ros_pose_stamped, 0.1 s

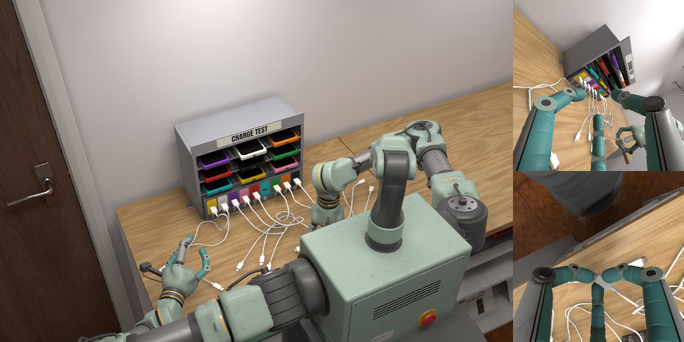R 374 -96 44, 0 0 -100, 86 51 0, 12, tips 0 -15 131, 13 7 131, -10 5 131. L 436 272 139, 82 -58 -1, 1 0 100, 44, tips 0 30 147, 26 -15 147, -26 -15 146. Base. Camera -544 495 1253, 69 -30 -66, -42 -91 -3
right_pose: {position: {x: 0.3738, y: -0.0965, z: 0.0442}, orientation: {x: -0.497, y: -0.867, z: 0.000, w: 0.002}}
right_gripper: {position: 0.0116}
right_thumb: {thumb_x: 0.0000, thumb_y: -0.0151, thumb_z: 0.1310}
right_index: {index_x: 0.0135, index_y: 0.0067, index_z: 0.1309}
right_middle: {middle_x: -0.0103, middle_y: 0.0046, middle_z: 0.1312}
left_pose: {position: {x: 0.4356, y: 0.2724, z: 0.1388}, orientation: {x: 0.631, y: 0.329, z: 0.322, w: 0.625}}
left_gripper: {position: 0.0439}
left_thumb: {thumb_x: 0.0000, thumb_y: 0.0298, thumb_z: 0.1469}
left_index: {index_x: 0.0260, index_y: -0.0150, index_z: 0.1466}
left_middle: {middle_x: -0.0260, middle_y: -0.0152, middle_z: 0.1463}
base: {forward: 0.0000, left: 0.0000, turn_left: 0.000}

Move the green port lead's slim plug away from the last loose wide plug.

right_pose: {position: {x: 0.4009, y: -0.1275, z: 0.0400}, orientation: {x: -0.294, y: -0.956, z: 0.001, w: 0.003}}
right_gripper: {position: 0.0001}
right_thumb: {thumb_x: 0.0000, thumb_y: -0.0095, thumb_z: 0.1271}
right_index: {index_x: 0.0029, index_y: 0.0027, index_z: 0.1249}
right_middle: {middle_x: 0.0008, middle_y: 0.0005, middle_z: 0.1232}
left_pose: {position: {x: 0.4357, y: 0.2723, z: 0.1390}, orientation: {x: 0.630, y: 0.329, z: 0.322, w: 0.625}}
left_gripper: {position: 0.0444}
left_thumb: {thumb_x: 0.0000, thumb_y: 0.0299, thumb_z: 0.1469}
left_index: {index_x: 0.0264, index_y: -0.0151, index_z: 0.1466}
left_middle: {middle_x: -0.0262, middle_y: -0.0154, middle_z: 0.1464}
base: {forward: 0.0002, left: 0.0000, turn_left: 0.000}
